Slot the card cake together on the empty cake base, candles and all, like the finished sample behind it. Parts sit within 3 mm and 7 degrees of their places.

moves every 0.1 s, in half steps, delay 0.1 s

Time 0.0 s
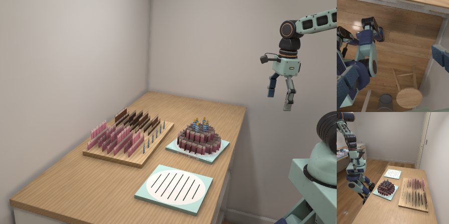C522 R614609547500600500487500599138e660515476

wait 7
B502497495
B505491483
B508484470
B510481465
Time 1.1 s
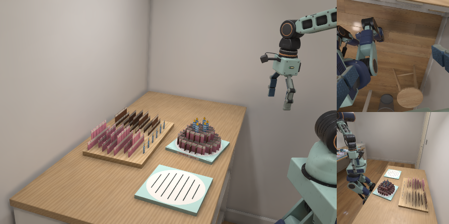C522 R615609550500600500490500600138e659515478

B508484472
hold
B500499498
B500500499
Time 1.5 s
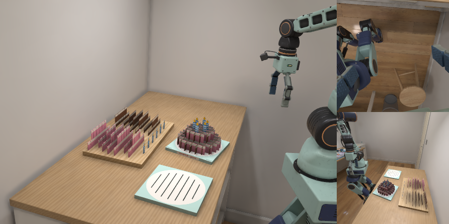C522 R617609557500600499497501600138e656515482

B501499497
B502497495
B502496493
B502495491
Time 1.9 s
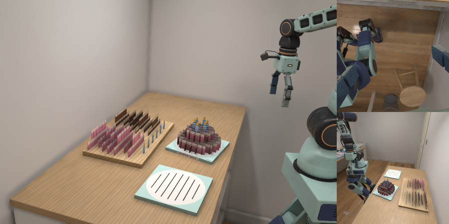C522 R617609558500600500498500600138e655515483

B503495490
B504494489
B504493488
B504493487
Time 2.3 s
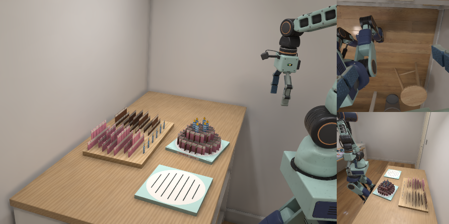C522 R618609561500600500501500600138e655515484

B504493486
B504492486
B504491485
B505491484
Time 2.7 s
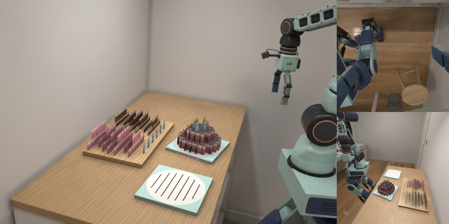C522 R620609565500600500505500600138e653515487

B505491483
B505491482
B505490482
B505490483
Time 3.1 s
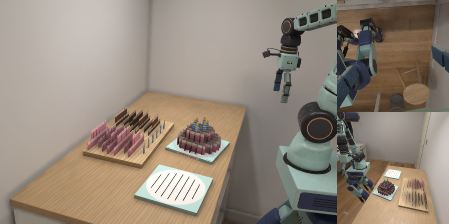C522 R623609570500600500511500599138e651515490

B505490483
B505491482
B505491483
B505491483
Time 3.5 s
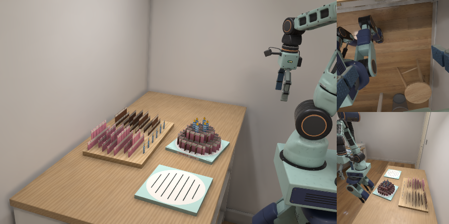C522 R625609575500600500516500599138e650515493

B504491484
B504492485
B504492486
B504493486
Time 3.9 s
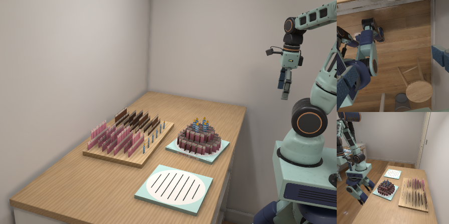C522 R628609579500600500521500598138e648515497

B504493487
B504494488
B503494490
B502495491
